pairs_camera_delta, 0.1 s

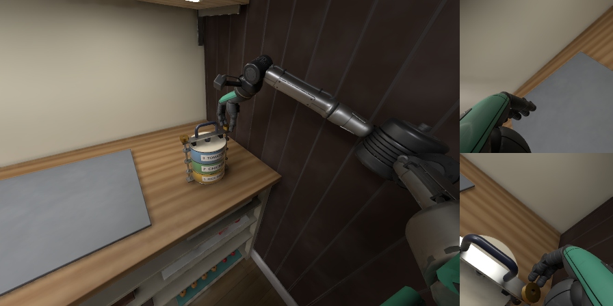R -9 -100 577, -4 81 59, -56 -51 65, 31, tips 15 23 125, 24 69 126, 7 69 126, -10 40 61, -22 40 54. L -445 31 167, -6 81 59, 52 53 -67, 96, tips 15 12 123, 21 -106 124, 4 -106 125, -13 -107 122, -28 -104 102. Base. Camera 461, 5 -81 -59

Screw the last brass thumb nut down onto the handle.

R: position x=-1 y=+0 z=+0 rotation rx=+1.2 ry=-20.0 rz=-14.1 grip=-1 thumb thumb_x=+0 thumb_y=+1 thumb_z=-1 index index_x=-1 index_y=+0 index_z=+0 middle middle_x=+0 middle_y=-1 middle_z=+0 ring ring_x=+0 ring_y=+0 ring_z=+2 little little_x=+1 little_y=-1 little_z=+4 | L: position x=+0 y=+0 z=+0 rotation rx=+0.0 ry=+0.1 rz=+0.0 | base forward=+0 left=+0 turn_left=+0.0
